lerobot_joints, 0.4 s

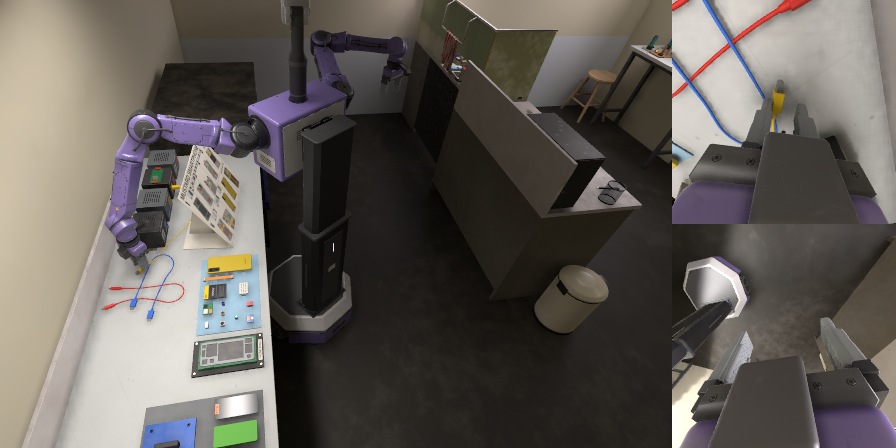R joints 112 20 -106 116 -146 107 8, 78 -613 326, 0 0 -100, 0 -100 0, 94. L joints 131 52 -53 92 48 -34 7, 180 670 25, 0 0 -100, 98 21 0, 32. Torso joints 831. Base. Camera -898 846 1154, 46 -54 -71, -72 -69 6
{"right_j1.pos": 112.3, "right_j2.pos": 19.7, "right_j3.pos": -106.3, "right_j4.pos": 116.2, "right_j5.pos": -146.4, "right_j6.pos": 106.8, "right_j7.pos": 7.5, "right_grip.pos": 100, "left_j1.pos": 130.6, "left_j2.pos": 52.4, "left_j3.pos": -53.5, "left_j4.pos": 91.6, "left_j5.pos": 48.2, "left_j6.pos": -33.5, "left_j7.pos": 7.3, "left_grip.pos": 34, "t1.pos": 831.3, "forward.pos": 0.0, "left.pos": 0.0, "turn_left.pos": 0.0}

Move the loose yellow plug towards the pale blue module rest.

{"right_j1.pos": 112.2, "right_j2.pos": 19.7, "right_j3.pos": -106.3, "right_j4.pos": 116.1, "right_j5.pos": -146.4, "right_j6.pos": 106.8, "right_j7.pos": 7.6, "right_grip.pos": 100, "left_j1.pos": 129.9, "left_j2.pos": 54.2, "left_j3.pos": -52.6, "left_j4.pos": 91.0, "left_j5.pos": 47.8, "left_j6.pos": -32.2, "left_j7.pos": 6.1, "left_grip.pos": 34, "t1.pos": 831.3, "forward.pos": 0.1, "left.pos": 0.0, "turn_left.pos": 0.0}
